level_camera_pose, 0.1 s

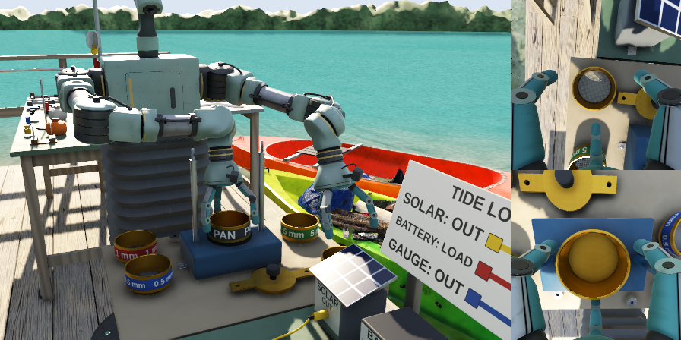R -69 478 1065, 8 97 -23, -99 12 13, 123, tips 0 -70 147, 60 34 147, -60 34 147. L 200 459 986, 17 93 -34, -56 -19 -81, 122, tips 0 70 147, 60 -35 147, -60 -34 147. Base. Camera 579, 0 31 95, 100 0 0
R483620516508597477401512513123t500500500i500500500m500500500 L550615496517593466444481419122t500500500i500500500m500500500 B500500500

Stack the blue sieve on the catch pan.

R483618516508597477401512513123m500501499 L550615496517593466444481419123i500500501m500499500
